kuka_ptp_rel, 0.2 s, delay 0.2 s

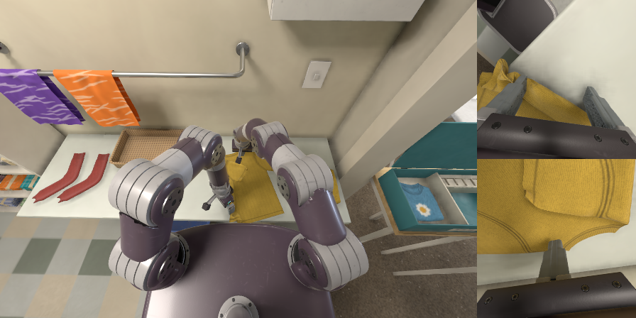R joints -20 65 30 46 -12 26 31, 578 -18 51, 24 -1 -97, 1 100 -1, 0. L joints -24 34 66 77 27 4 -55, 321 65 18, -2 -3 -100, 79 61 -3, 94. Torso joints 817. Base. Head 0 57. Camera 13 1 879, 54 0 -84, 0 -100 0

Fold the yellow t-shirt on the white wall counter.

R: PTP_REL {A1 -0.14, A2 2.19, A3 -0.67, A4 -1.47, A5 -0.30, A6 -0.13, A7 0.41}
R: GRIP(0.4)
L: PTP_REL {A1 -1.56, A2 3.49, A3 -6.19, A4 5.60, A5 0.73, A6 -4.02, A7 0.89}
